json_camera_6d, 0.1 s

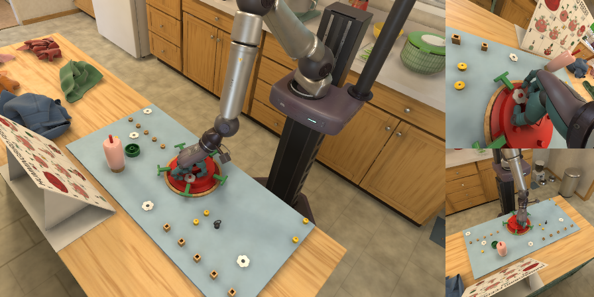R -110 102 1010, -8 72 69, -97 12 -23, 27, tips 15 17 107, 17 76 108, 6 43 69, -10 42 60, -22 40 54. Base. Camera 843, 9 -70 -71
{"arm": {"position": [-0.110, 0.102, 1.010], "rotation": [0.249, 0.681, -0.689, -0.965, 0.117, -0.233], "gripper": 0.027, "thumb": [0.015, 0.017, 0.107], "index": [0.017, 0.076, 0.108], "middle": [0.006, 0.043, 0.069], "ring": [-0.010, 0.042, 0.060], "little": [-0.022, 0.040, 0.054]}, "base": [0.000, 0.000, 0.000]}

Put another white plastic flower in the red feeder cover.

{"arm": {"position": [-0.108, 0.096, 1.003], "rotation": [0.249, 0.681, -0.689, -0.965, 0.117, -0.233], "gripper": 0.027, "thumb": [0.015, 0.017, 0.106], "index": [0.017, 0.075, 0.108], "middle": [0.006, 0.043, 0.072], "ring": [-0.010, 0.042, 0.064], "little": [-0.022, 0.040, 0.056]}, "base": [0.000, 0.000, 0.000]}
